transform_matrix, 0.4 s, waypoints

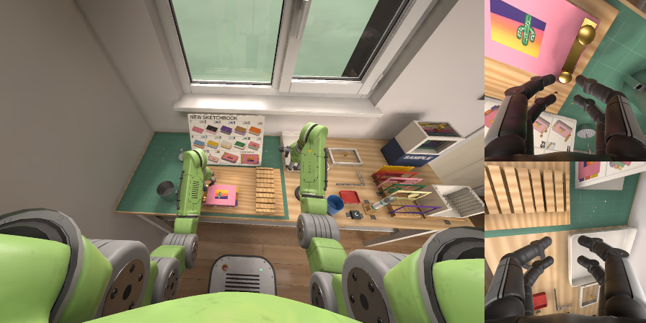R 573 -215 188, 25 4 -97, 97 -1 25, 39, tips 19 -28 147, 18 28 147, -18 28 147, -18 -28 147. L 494 215 80, 13 5 -99, -37 93 0, 30, tips 18 23 147, 18 -23 147, -18 -23 147, -18 22 147. Base. Head 2 55. Camera 106 3 834, 58 2 -82, 4 -100 0
right matrix: 0.002 0.967 0.254 0.573 0.999 -0.013 0.043 -0.215 0.045 0.254 -0.966 0.188; gripper: 0.039; thumb: 0.019 -0.028 0.147; index: 0.018 0.028 0.147; middle: -0.018 0.028 0.147; ring: -0.018 -0.028 0.147
left matrix: -0.922 -0.366 0.129 0.494 -0.362 0.931 0.053 0.215 -0.139 0.002 -0.990 0.080; gripper: 0.030; thumb: 0.018 0.023 0.147; index: 0.018 -0.023 0.147; middle: -0.018 -0.023 0.147; ring: -0.018 0.022 0.147
base: 0.000 0.000 0.000
head: 0.042 0.954

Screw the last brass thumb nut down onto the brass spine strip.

right matrix: 0.002 0.967 0.254 0.574 0.999 -0.013 0.043 -0.215 0.045 0.254 -0.966 0.188; middle: -0.018 0.027 0.147
left matrix: -0.250 -0.968 0.031 0.483 -0.958 0.252 0.137 0.225 -0.141 0.005 -0.990 0.072; middle: -0.018 -0.022 0.147
